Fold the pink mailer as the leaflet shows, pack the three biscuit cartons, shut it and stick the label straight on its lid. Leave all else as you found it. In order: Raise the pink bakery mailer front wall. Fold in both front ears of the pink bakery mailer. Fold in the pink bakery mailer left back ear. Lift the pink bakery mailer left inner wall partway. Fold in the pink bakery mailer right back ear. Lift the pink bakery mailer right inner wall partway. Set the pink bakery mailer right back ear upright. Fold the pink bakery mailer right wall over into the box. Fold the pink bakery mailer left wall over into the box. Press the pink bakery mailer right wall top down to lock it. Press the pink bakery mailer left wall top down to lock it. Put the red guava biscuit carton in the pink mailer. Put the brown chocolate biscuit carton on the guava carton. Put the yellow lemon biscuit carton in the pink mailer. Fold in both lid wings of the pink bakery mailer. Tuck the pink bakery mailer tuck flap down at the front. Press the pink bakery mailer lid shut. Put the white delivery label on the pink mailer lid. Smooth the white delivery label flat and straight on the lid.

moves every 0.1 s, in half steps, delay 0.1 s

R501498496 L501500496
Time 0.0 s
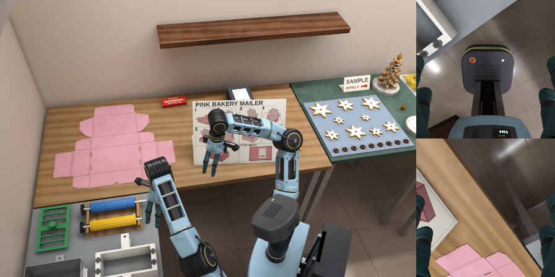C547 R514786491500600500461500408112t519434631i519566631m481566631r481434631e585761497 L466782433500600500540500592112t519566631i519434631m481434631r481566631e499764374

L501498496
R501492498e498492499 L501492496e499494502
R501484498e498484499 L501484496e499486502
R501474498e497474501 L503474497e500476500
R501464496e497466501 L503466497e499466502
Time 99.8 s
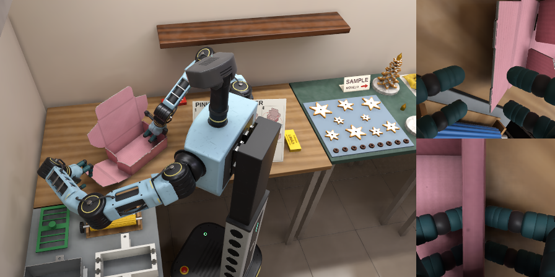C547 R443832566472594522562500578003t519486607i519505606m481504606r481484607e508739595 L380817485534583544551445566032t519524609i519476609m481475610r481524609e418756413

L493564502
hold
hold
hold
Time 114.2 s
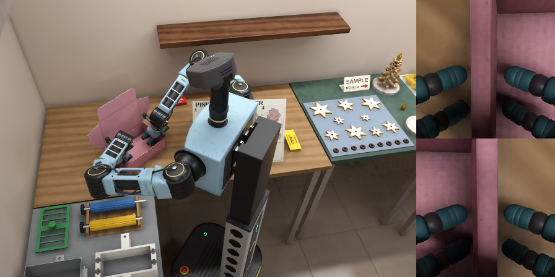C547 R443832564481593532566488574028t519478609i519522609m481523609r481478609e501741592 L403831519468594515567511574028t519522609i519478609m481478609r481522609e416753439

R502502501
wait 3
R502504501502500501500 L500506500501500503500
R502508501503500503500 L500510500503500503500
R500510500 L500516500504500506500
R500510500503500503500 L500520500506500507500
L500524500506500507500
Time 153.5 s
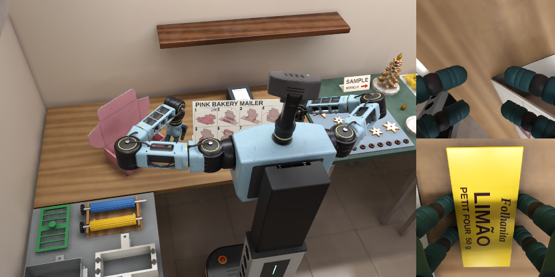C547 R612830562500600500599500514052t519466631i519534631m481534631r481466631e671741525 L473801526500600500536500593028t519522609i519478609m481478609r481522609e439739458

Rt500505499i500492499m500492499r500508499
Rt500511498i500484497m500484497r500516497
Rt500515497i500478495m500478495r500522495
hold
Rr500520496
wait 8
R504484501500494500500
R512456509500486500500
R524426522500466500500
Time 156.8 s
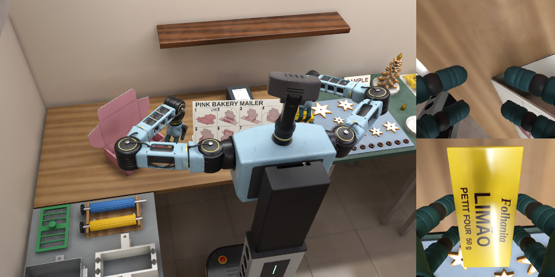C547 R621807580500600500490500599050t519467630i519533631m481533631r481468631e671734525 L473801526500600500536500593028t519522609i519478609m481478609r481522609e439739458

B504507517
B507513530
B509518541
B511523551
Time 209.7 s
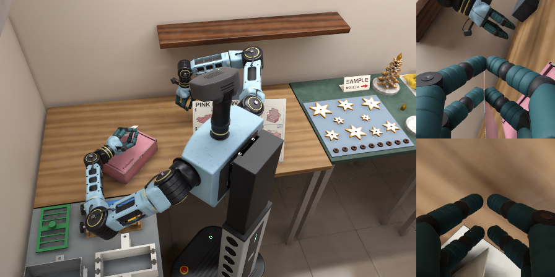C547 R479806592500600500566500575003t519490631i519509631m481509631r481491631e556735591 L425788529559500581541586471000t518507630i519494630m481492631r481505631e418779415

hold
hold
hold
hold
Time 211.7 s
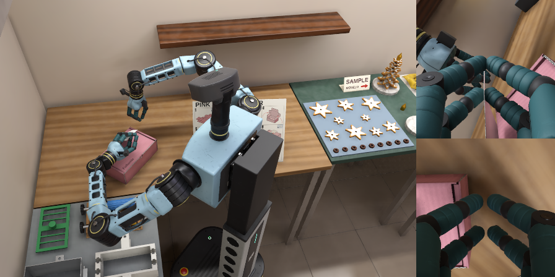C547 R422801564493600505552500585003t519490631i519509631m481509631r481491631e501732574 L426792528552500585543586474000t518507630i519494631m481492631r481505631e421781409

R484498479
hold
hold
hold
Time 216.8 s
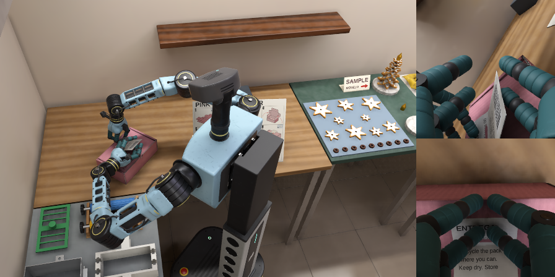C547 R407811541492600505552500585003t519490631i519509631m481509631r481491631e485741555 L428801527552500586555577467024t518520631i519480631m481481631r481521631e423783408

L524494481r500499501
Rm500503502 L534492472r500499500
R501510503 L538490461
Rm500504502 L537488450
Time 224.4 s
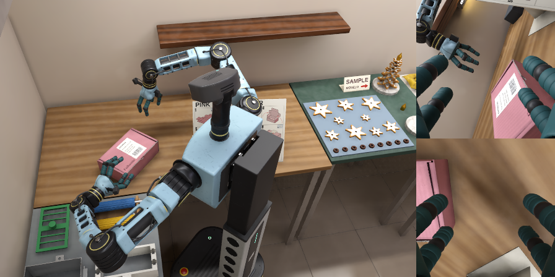C547 R440790573491599505553501585071t519457631i519543631m481543631r481457631e520725584 L424785479553500585537590477070t518543631i519457631m481457631r481543631e433751375

hold
hold
L506498500
hold
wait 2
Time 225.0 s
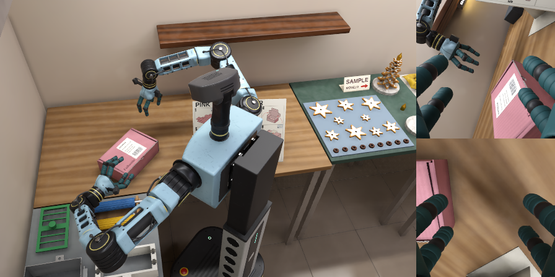C547 R440790574491599505553500585071t519457631i519543631m481543631r481457631e520725584 L424785479553500585537590477070t518543631i519457631m481457631r481543631e433751375

hold
hold
hold
hold
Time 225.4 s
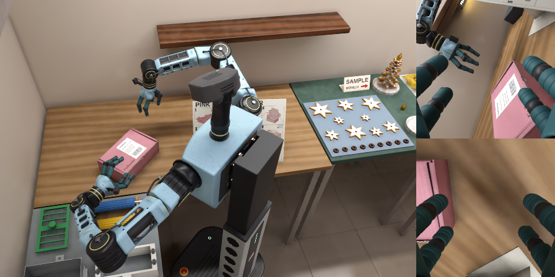C547 R440790574491599505553500585071t519457631i519543631m481543631r481457631e520725584 L424785479553500585537590477070t518543631i519457631m481457631r481543631e433751375

hold
hold
hold
hold
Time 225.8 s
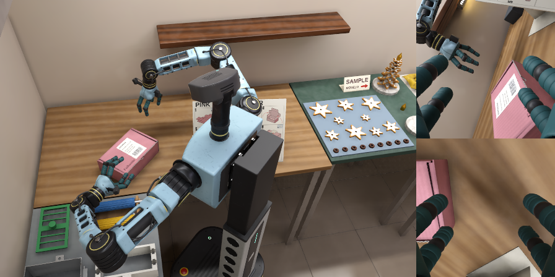C547 R440790574491599505553500585071t519457631i519543631m481543631r481457631e520725584 L424785479553500585537590477070t518543631i519457631m481457631r481543631e433751375

done
